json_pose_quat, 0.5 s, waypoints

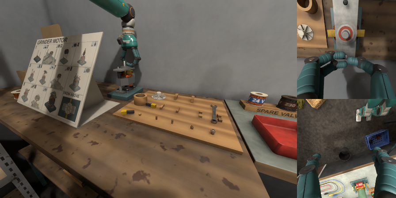R 304 -357 195, 0 0 -100, 0 100 0, 126, tips 0 -75 146, 12 74 147, -12 74 147. L 532 552 141, 0 -1 -100, -30 95 -1, 1, tips 0 10 130, 12 -11 131, -12 -5 130. Base. Head 44 23. Camera 174 65 198, 66 65 -38, 70 -71 0
{"right": {"position": [0.304, -0.357, 0.195], "rotation": [0.001, 0.000, 1.000, 0.000], "gripper": 0.126, "thumb": [0.000, -0.075, 0.146], "index": [0.012, 0.074, 0.147], "middle": [-0.012, 0.074, 0.147]}, "left": {"position": [0.532, 0.552, 0.141], "rotation": [0.000, 0.151, -0.989, 0.004], "gripper": 0.001, "thumb": [0.000, 0.010, 0.130], "index": [0.012, -0.011, 0.131], "middle": [-0.012, -0.005, 0.130]}, "base": [0.000, 0.000, 0.000], "head": [0.775, 0.395]}

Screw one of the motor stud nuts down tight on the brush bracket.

{"left": {"position": [0.530, 0.554, 0.141], "rotation": [-0.001, 0.423, -0.906, 0.004], "gripper": 0.008, "thumb": [0.000, 0.014, 0.130], "index": [0.012, -0.015, 0.132], "middle": [-0.012, -0.009, 0.131]}}
